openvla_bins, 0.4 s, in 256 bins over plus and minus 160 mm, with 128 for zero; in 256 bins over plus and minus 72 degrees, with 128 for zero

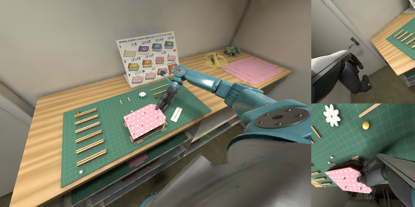R 9 27 567, -63 62 -47, 10 66 75, 0, tips 16 39 124, 21 52 126, 4 53 124. L -498 191 43, 1 68 73, 60 58 -55, 13, tips 17 -27 107, 17 -67 108, 6 -44 74. Base. Head -37 47. Camera 494, 0 -68 -73

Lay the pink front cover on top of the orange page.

128 131 131 142 135 120 0 128 128 128 128 128 128 128 128 128 128 128 128 128 128 128 35 128 128 128 128 128 128 128 128 128 128 128 128 128 128
